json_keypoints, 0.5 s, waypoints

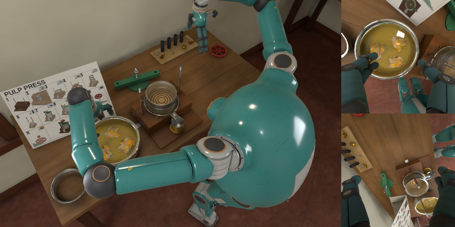R 441 -238 345, 0 1 -100, -84 54 0, 126, tips 0 -88 137, 12 87 139, -12 87 139. L 512 304 220, 4 -22 -97, 7 -97 22, 87, tips 0 53 146, 12 -52 147, -12 -51 147. Base. Camera -33 570 1104, 34 -45 -83, -78 -62 2
{"right": {"points": [441.1, -238.5, 465.2, 502.7, -277.3, 345.0, 380.0, -197.9, 345.4], "thumb": [0.0, -87.8, 137.1], "index": [11.5, 87.3, 138.5], "middle": [-11.5, 87.0, 138.5]}, "left": {"points": [506.5, 330.2, 337.5, 515.4, 251.9, 232.3, 508.2, 356.1, 208.6], "thumb": [0.0, 52.7, 145.6], "index": [11.5, -51.6, 146.7], "middle": [-11.5, -51.4, 146.8]}, "base": [0.0, 0.0, 0.000]}

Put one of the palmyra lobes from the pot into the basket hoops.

{"right": {"points": [441.4, -238.7, 464.5, 502.8, -277.5, 344.3, 380.1, -198.1, 344.8], "thumb": [0.0, -87.3, 136.7], "index": [11.5, 87.7, 138.7], "middle": [-11.5, 86.9, 138.6]}, "left": {"points": [516.6, 345.4, 290.7, 538.0, 264.3, 189.5, 512.5, 365.0, 160.7], "thumb": [0.0, 53.0, 145.5], "index": [11.5, -51.7, 146.6], "middle": [-11.5, -51.8, 146.7]}, "base": [-0.1, -0.2, 0.000]}
